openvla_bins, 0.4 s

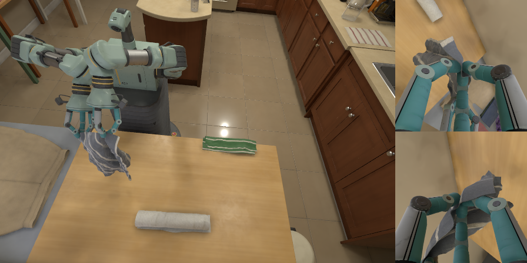R -430 13 779, -10 98 16, 62 -6 78, 0, tips 0 -9 143, 5 4 143, -6 5 143. L -304 6 692, -10 95 31, -2 31 -95, 1, tips 0 9 144, 8 -2 143, -8 -2 144. Base. Camera 1848, 7 -57 -82

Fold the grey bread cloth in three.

124 116 119 152 87 113 26 128 128 128 128 128 128 128 128 128 138 123 140 140 128 129 29 128 128 128 128 128 128 128 128 128 128 128 128
